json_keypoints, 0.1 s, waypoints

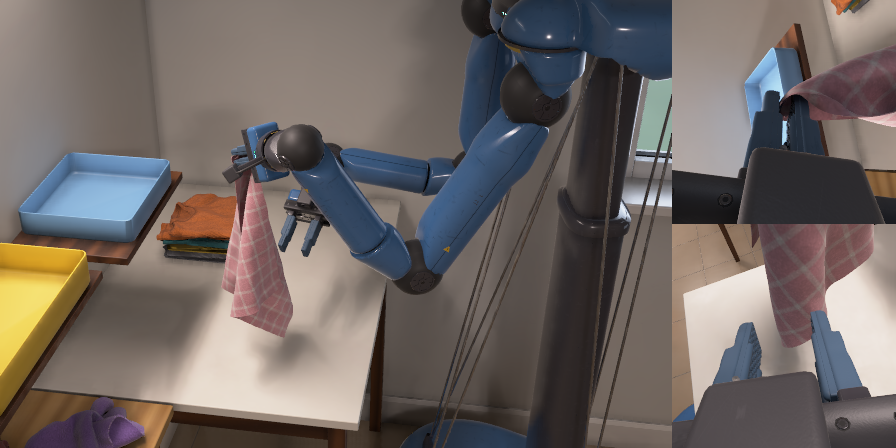R 479 -30 193, 34 81 -48, 92 -39 0, 41. L 567 94 465, 48 -76 -44, -23 37 -90, 9. Base. Camera 450 1624 1232, -3 -86 -51, -100 3 0
{"right": {"points": [437.7, -126.9, 249.8, 450.6, -17.9, 192.7, 506.5, -41.3, 192.7]}, "left": {"points": [510.1, 185.7, 517.5, 564.0, 99.8, 451.7, 570.7, 89.0, 477.5]}, "base": [0.0, 0.0, 0.000]}

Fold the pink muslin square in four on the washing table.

{"right": {"points": [410.0, -105.8, 249.8, 439.8, 0.4, 193.5, 491.4, -31.3, 193.8]}, "left": {"points": [509.6, 185.5, 517.7, 563.9, 99.0, 453.5, 569.8, 89.5, 476.2]}, "base": [0.0, -0.2, 0.001]}
